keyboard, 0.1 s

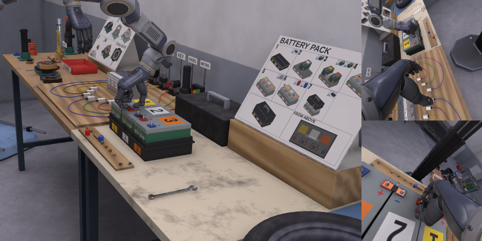R -141 431 1344, 0 100 0, -91 0 -41, 8, tips 17 31 107, 18 64 108, 6 43 74, -10 40 66, -22 39 60. L -394 283 1647, -19 97 18, -69 -26 67, 85, tips 15 3 124, 21 -97 125, 4 -97 125, -12 -98 122, -27 -94 107. Base. Camera 534, 2 32 95, 100 -6 0

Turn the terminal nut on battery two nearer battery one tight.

R> x4 thumb 0 2 0 index 0 -2 0
